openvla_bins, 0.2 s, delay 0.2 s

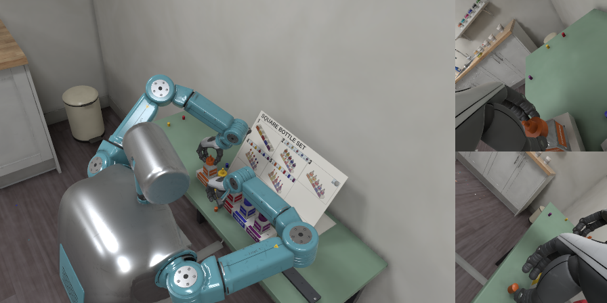R -40 178 1368, -6 75 66, -59 -56 58, 25, tips 15 27 124, 24 67 125, 6 66 125. L -63 34 1450, -6 75 66, 85 38 -36, 25, tips 16 -28 123, 24 -68 125, 6 -68 125. Base. Camera 1092, 6 -75 -66

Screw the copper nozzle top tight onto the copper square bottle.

128 128 128 128 128 128 67 128 128 128 128 128 128 128 128 128 128 128 128 123 189 182 26 128 128 128 128 128 128 128 128 128 128 128 128
